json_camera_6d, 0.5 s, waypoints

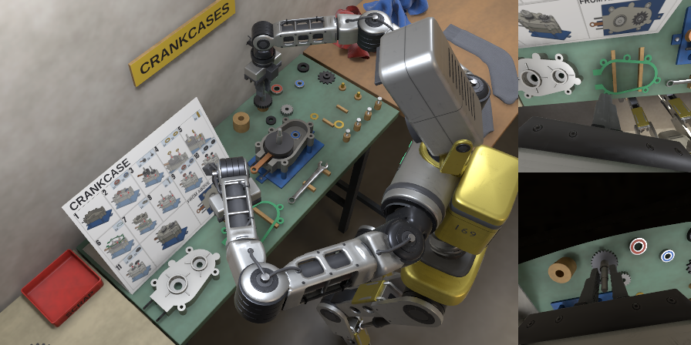R 12 -248 1614, 1 56 83, 66 -63 42, 20. L -54 116 1310, 1 56 83, 86 -42 28, 0. Base. Camera 1282, 0 -56 -83
{"right": {"position": [0.012, -0.248, 1.614], "rotation": [-0.755, -0.541, 0.371, 0.656, -0.627, 0.420], "gripper": 0.020}, "left": {"position": [-0.054, 0.116, 1.310], "rotation": [-0.508, -0.711, 0.485, 0.861, -0.424, 0.280], "gripper": 0.000}, "base": [0.000, 0.000, 0.000]}

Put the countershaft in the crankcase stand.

{"right": {"position": [0.012, -0.258, 1.598], "rotation": [-0.758, -0.541, 0.365, 0.653, -0.630, 0.421], "gripper": 0.006}, "left": {"position": [-0.054, 0.116, 1.309], "rotation": [-0.508, -0.710, 0.488, 0.861, -0.425, 0.279], "gripper": 0.000}, "base": [0.000, 0.000, 0.000]}
